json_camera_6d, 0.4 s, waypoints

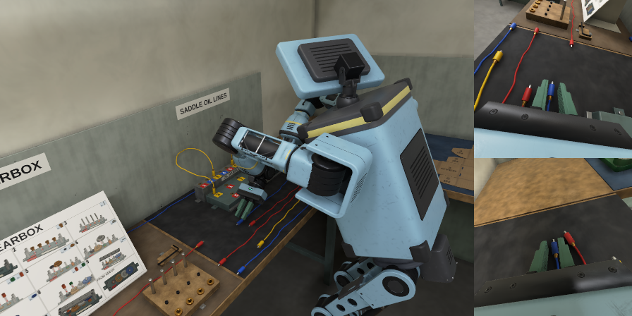R 331 26 1543, 55 20 81, 78 22 -59, 20. L 15 223 1199, -46 83 -31, -78 -21 59, 20. Base. Camera 760, -8 -90 -44
{"right": {"position": [0.331, 0.026, 1.543], "rotation": [0.297, -0.954, 0.035, 0.780, 0.221, -0.586], "gripper": 0.020}, "left": {"position": [0.015, 0.223, 1.199], "rotation": [-0.428, -0.515, -0.743, -0.779, -0.206, 0.592], "gripper": 0.020}, "base": [0.000, 0.000, 0.000]}

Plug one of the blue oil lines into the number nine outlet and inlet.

{"right": {"position": [0.333, 0.042, 1.551], "rotation": [0.298, -0.954, 0.035, 0.780, 0.222, -0.586], "gripper": 0.020}, "left": {"position": [0.016, 0.238, 1.207], "rotation": [-0.427, -0.515, -0.743, -0.779, -0.207, 0.592], "gripper": 0.020}, "base": [0.000, 0.000, 0.000]}
